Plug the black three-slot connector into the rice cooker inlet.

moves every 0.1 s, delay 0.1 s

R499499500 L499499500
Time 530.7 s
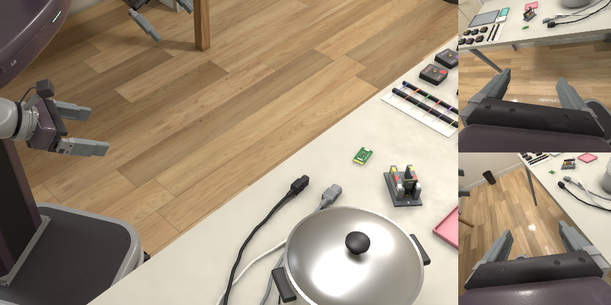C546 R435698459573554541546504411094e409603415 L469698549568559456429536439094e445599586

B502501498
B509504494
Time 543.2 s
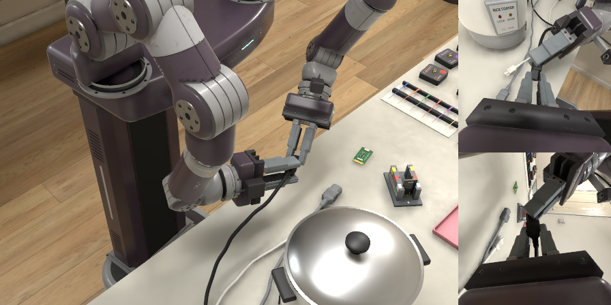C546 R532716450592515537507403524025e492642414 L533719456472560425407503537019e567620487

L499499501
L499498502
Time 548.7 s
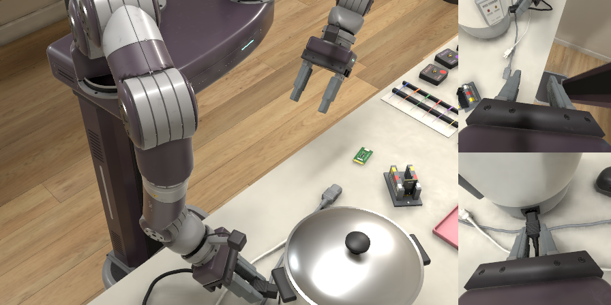C546 R512737394568572486480500402025e476627392 L540703480461574444419502559055e568592512

R502500501501500499500
R503500500
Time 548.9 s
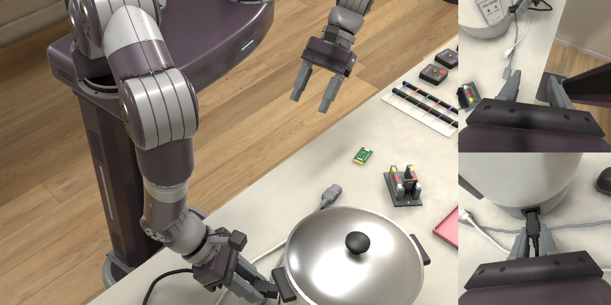C546 R513737394568572486480500402025e476627393 L540703480461574444419502559055e568592512

R503499499
R504499499
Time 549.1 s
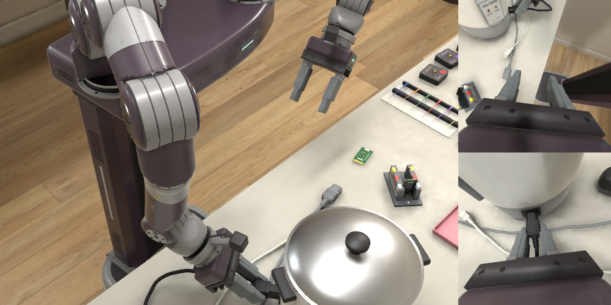C546 R513737394568572487480501402025e477627392 L540703480461574444419502559055e568592512

R505499499
R505499500
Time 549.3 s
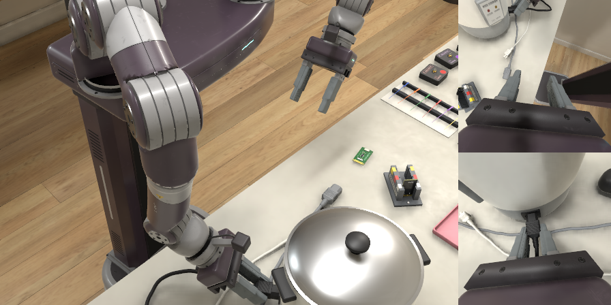C546 R514737394568572487480501402025e477627393 L540703480461574444419502559055e568592512

R506499499
R507499499
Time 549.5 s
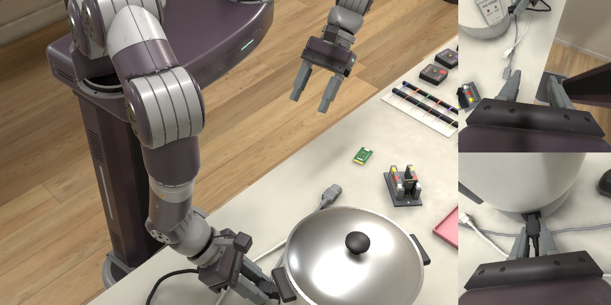C546 R515737394568572486479501402025e478627393 L540703480462574444419502559055e568592512

R509499498
R508499499
